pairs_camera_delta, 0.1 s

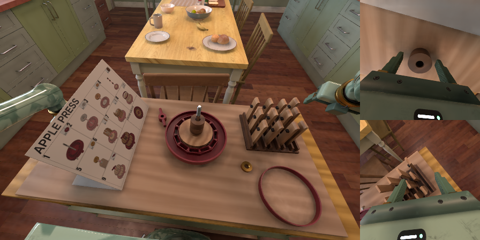R 474 -49 501, 29 12 95, 85 41 -31, 73. L -458 42 683, 0 61 79, -11 78 -61, 83. Base. Head 7 52. Camera 597, 0 -62 -78

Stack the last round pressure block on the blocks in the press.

R: position x=+0 y=+0 z=+0 | L: position x=+0 y=+0 z=+1 grip=-40 | base forward=+0 left=+0 turn_left=+0.0
